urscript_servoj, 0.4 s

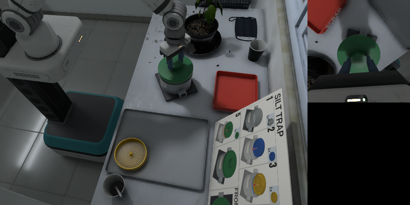R joints 0 42 94 0 45 -140, 641 0 131, 0 0 -100, -65 -76 0, 44. Torso joints 487. Base. Camera 746 -618 819, -19 51 -84, 97 21 -9
servoj([0.0002, 0.7264, 1.6371, -0.0007, 0.7779, -2.4373])
rq_move(152)
set_torso([0.487])
set_base([0.000, 0.000, 0.0000])

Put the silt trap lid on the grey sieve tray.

servoj([0.0004, 0.7209, 1.6330, 0.0016, 0.7894, -2.8338])
rq_move(174)
